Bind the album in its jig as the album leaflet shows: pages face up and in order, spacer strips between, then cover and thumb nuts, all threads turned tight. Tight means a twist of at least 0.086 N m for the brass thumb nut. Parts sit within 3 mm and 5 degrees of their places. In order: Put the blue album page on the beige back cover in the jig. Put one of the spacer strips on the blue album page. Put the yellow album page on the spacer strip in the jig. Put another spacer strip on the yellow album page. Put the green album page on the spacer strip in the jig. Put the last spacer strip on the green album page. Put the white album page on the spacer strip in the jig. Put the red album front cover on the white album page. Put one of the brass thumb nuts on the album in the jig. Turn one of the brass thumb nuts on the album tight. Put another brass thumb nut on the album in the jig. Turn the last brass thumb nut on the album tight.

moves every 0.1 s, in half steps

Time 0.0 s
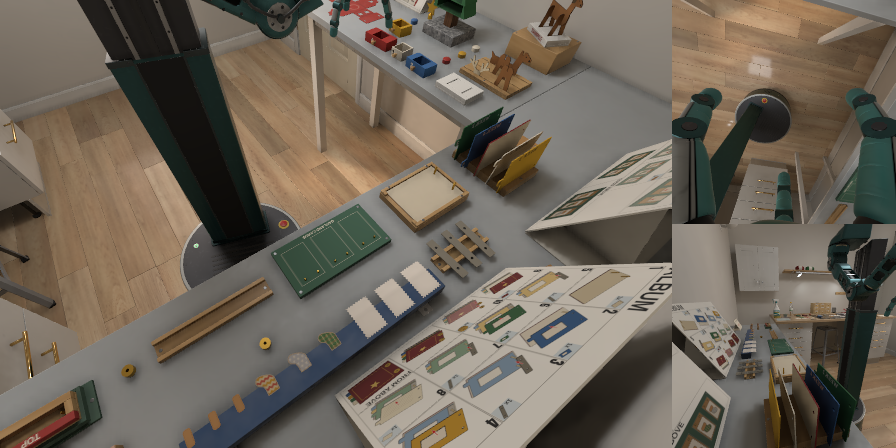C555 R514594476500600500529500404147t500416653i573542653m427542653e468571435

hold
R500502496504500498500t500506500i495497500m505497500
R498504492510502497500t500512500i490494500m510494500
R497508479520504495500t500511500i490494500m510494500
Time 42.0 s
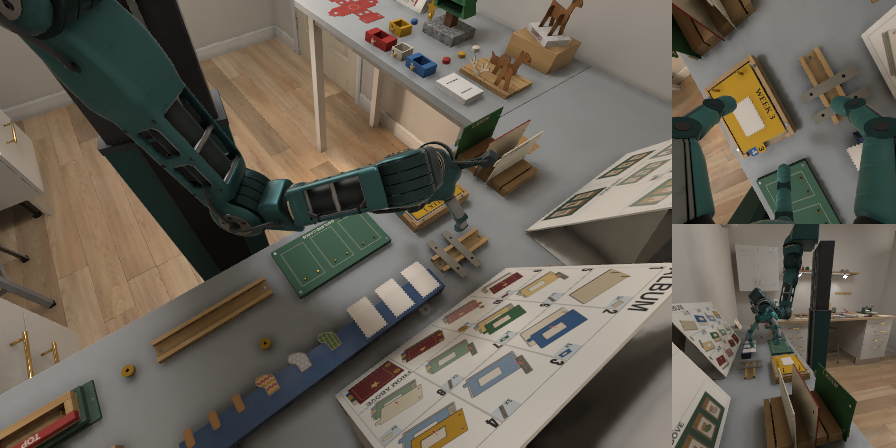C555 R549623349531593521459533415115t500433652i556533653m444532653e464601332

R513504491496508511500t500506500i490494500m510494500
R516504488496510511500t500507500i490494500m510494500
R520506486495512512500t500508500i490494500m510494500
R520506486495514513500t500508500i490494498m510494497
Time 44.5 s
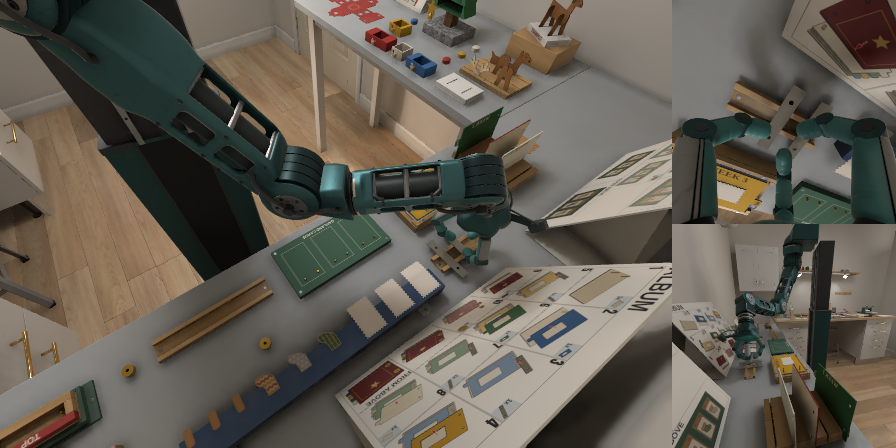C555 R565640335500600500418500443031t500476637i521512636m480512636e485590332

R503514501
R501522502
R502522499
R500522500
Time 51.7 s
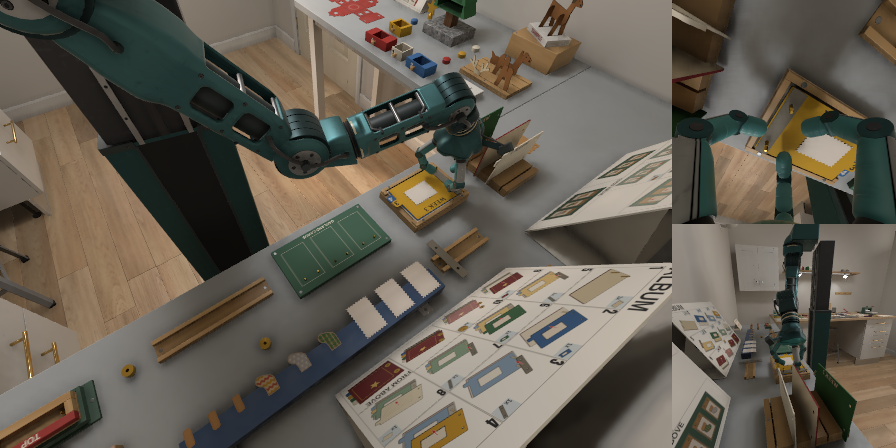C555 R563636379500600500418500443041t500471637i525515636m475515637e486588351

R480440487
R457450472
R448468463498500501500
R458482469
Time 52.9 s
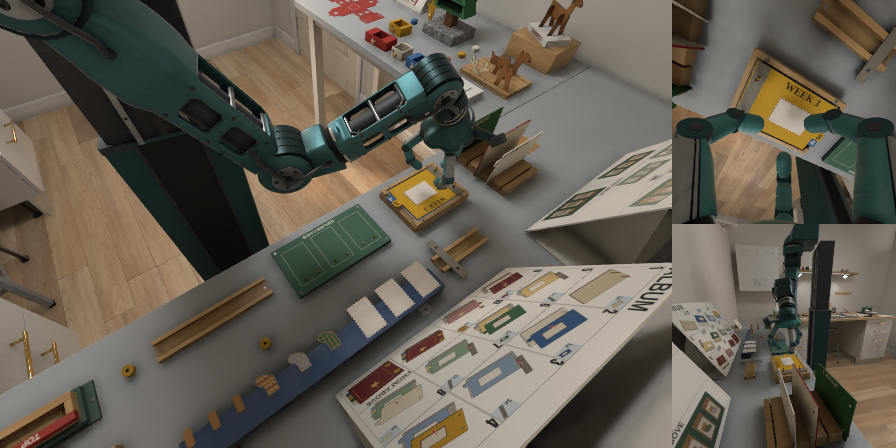C555 R553626372500600499418500443049t500467641i529517641m471517641e479593348

Rt500457513i538522513m462522513
Rt500465506i534520505m466520505
Rt500475499i521512499m479512499
hold
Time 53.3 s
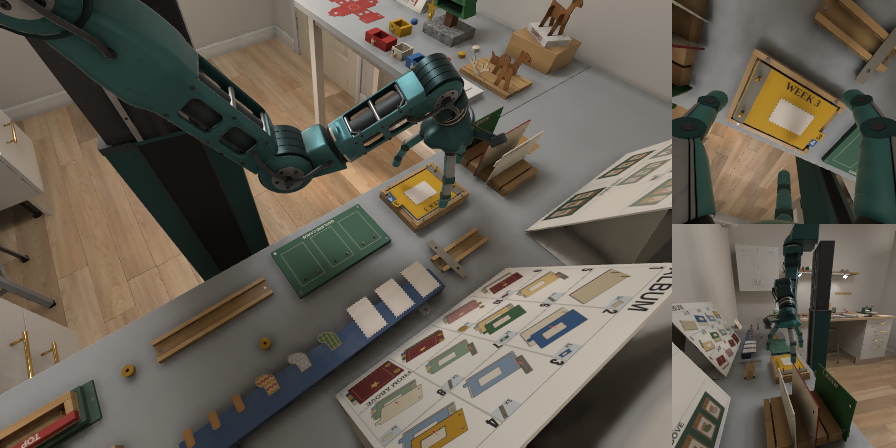C555 R553626372500600499418500443147t500419653i571541653m429541653e479593348

hold
hold
Rt500499500
R498500501499498498500t500510500i496497500m504497500
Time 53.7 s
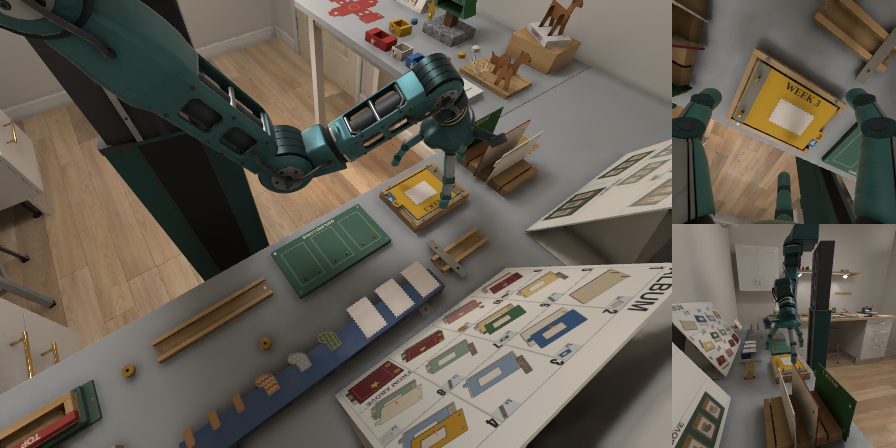C555 R553626372500600499418500443147t500416652i573542653m427542653e479593348

R499498503498492496500t500513500i491495500m509495500
R501496506495484494500t500511500i490494500m509495500
R503494510490474489500t500507499i491495499m509495499
R504492513486464485500t500505500i491495499m509495499
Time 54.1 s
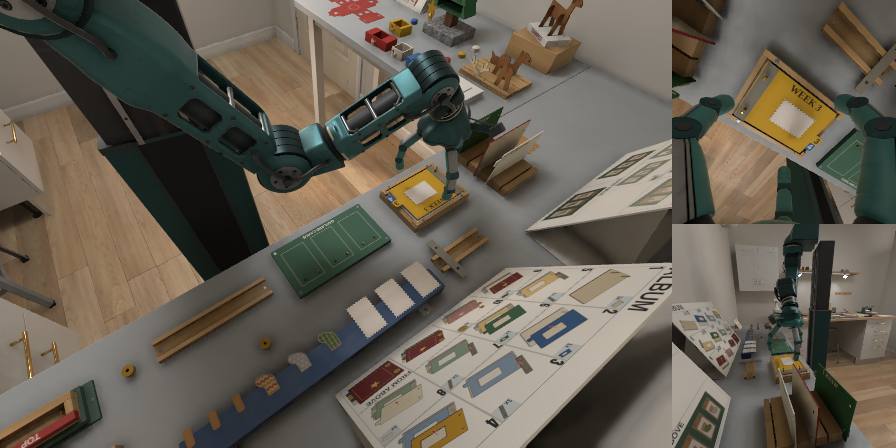C555 R554625374507600494427501432122t500431652i560535653m440535653e478593349

R506492517483456479500t500505500i491495500m509495500
R506490517482450478500t500505500i490494500m510494500
R508492516481450476500t500507500i489494500m511494500
R508492516481450476500t500507500i490494500m510494500
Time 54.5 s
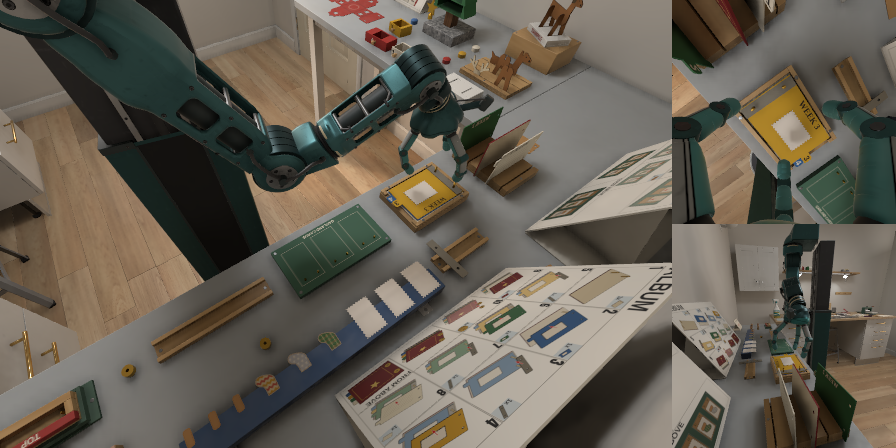C555 R556623377527595487455500411098t500438652i548528652m452528652e476595350

R507494519480450474500t500508500i490494500m510494500
R507494519480450474500t500508500i490494500m510494500
R507496519480450474500t500508500i490494500m510494500
R508498516479452475500t500508500i490494500m510494500
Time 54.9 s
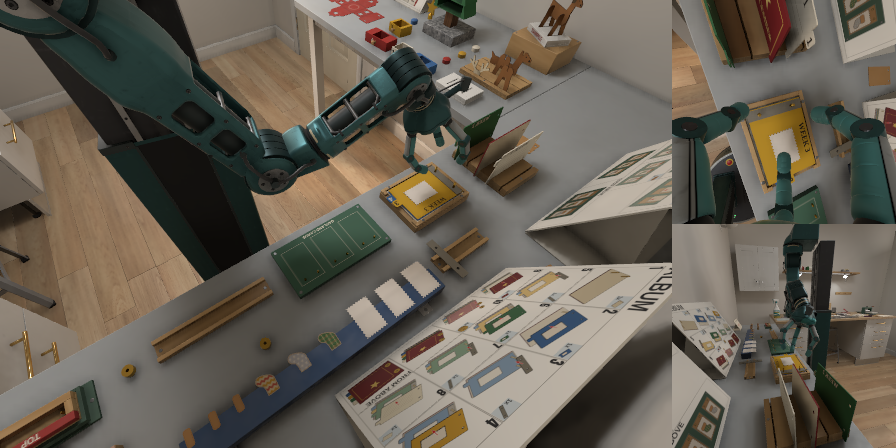C555 R558622380546588487484493401077t500447652i538522652m462522653e472597350

R507502514478452473500t500511500i490494500m511494500
R508506512478452473500t500512500i489494500m511494500
R507504514480452472500t500512500i489494500m511494500
R508502516480452472500t500512500i489494500m511494500
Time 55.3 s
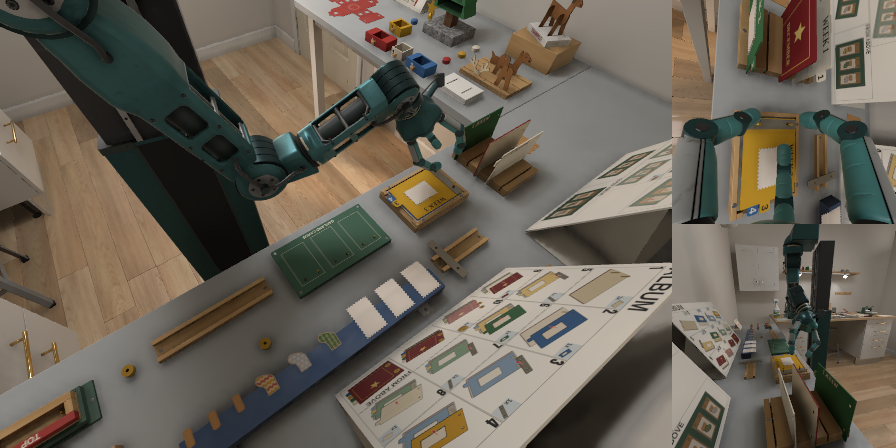C555 R560622384568573494519475405045t500463652i524514653m476514653e467599349

R508498521480452469500t500512500i489494500m511494500
R508498521480452469500t500512500i495497500m505497500
R508498521480454468500t500512500i496497500m504497500
R507502519479454470500t500506500i498499499m502499499
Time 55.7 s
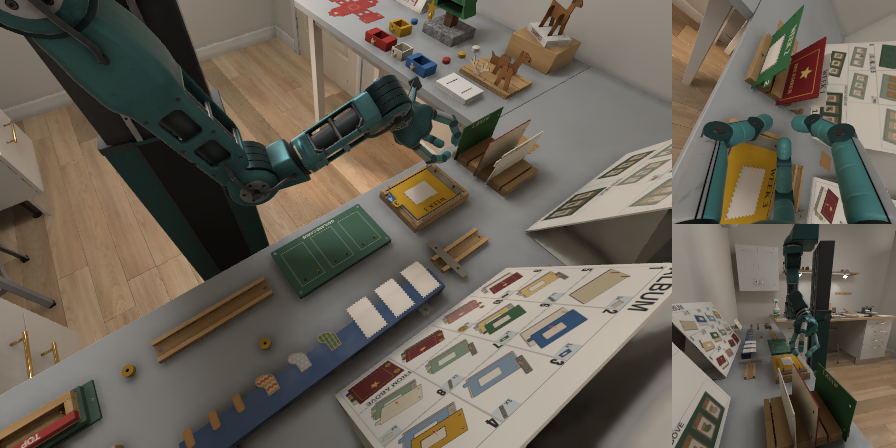C555 R562622388581559508539458418024t500476653i517510653m483510653e463601347

R506506517478454469500t500507497i487493494m513493494
R508504516478454469500t500502500i499499500m501499500
R509504518480454468500t500503499i498499499m502499499
R510502520480456468500t500510496i490494494m510494494
